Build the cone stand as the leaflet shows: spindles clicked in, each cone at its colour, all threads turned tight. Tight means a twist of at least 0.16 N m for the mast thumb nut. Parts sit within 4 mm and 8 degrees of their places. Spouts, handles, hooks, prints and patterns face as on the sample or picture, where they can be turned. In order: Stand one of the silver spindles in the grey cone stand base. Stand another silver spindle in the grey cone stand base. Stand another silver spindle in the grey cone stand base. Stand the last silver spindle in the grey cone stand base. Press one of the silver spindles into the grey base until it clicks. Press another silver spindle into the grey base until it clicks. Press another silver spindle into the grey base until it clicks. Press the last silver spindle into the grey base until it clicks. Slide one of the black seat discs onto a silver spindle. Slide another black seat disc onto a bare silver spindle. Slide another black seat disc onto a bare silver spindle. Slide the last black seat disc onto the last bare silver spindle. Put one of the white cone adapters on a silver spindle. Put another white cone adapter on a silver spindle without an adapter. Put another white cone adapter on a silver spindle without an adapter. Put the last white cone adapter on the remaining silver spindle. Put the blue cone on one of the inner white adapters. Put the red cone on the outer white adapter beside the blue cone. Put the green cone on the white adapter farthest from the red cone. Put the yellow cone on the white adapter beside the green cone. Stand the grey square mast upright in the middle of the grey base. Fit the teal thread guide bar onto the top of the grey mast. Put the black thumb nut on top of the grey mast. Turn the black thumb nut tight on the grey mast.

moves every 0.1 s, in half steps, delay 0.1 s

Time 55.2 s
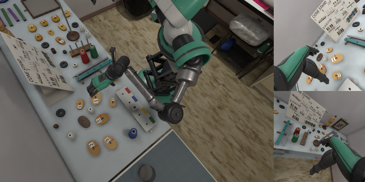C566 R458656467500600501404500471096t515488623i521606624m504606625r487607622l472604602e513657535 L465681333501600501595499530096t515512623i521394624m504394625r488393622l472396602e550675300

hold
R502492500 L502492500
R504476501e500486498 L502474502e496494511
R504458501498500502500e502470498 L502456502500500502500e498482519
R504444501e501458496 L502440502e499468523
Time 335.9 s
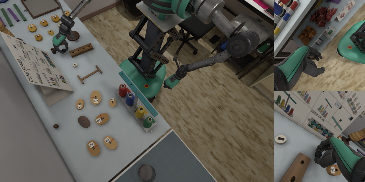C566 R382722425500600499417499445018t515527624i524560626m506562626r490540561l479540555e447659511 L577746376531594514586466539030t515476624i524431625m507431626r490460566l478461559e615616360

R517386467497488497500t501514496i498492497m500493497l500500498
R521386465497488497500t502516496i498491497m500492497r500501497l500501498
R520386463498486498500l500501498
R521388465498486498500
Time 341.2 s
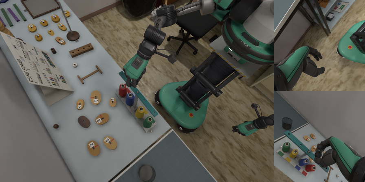C566 R507651327500600498435499424018t515527624i524559626m506561626r490543556l478541551e546639420 L688746298531594514586466538030t515476624i524431625m507431626r490460566l478461559e726616282

hold
hold
hold
hold
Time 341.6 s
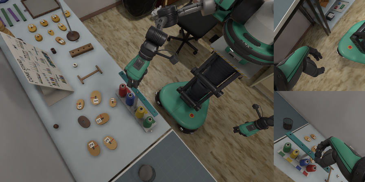C566 R507651327500600498435499424018t515527624i524559626m506561626r490543556l478541551e546639420 L689746298531594514586466538030t515476624i524431625m507431626r490460566l478461559e726616282

hold
R512494483500496500500
R522492470502490500500
R521504468502488502500t503516496
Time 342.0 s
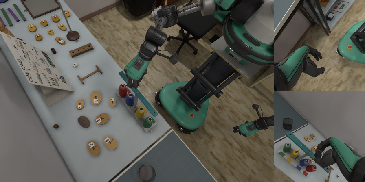C566 R508650325500600498436499423018t515527624i524559626m506561626r490543556l478541551e546638417 L689746298531594514586466538030t515476624i524431625m507431626r490460566l478461559e726616282

R514518478502490502500
R506522490502494500500
R502514498500496500500
R500508502
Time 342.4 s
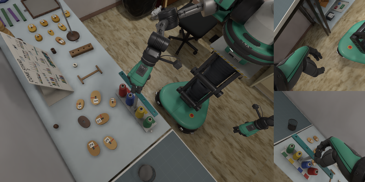C566 R511653322500600500441500419018t516527624i524559626m506561626r490543556l478541551e547639415 L689746298531594514586466538030t515476624i524431625m507431626r490460566l478461559e726616282

R500504502500498500500
R500502500
hold
hold
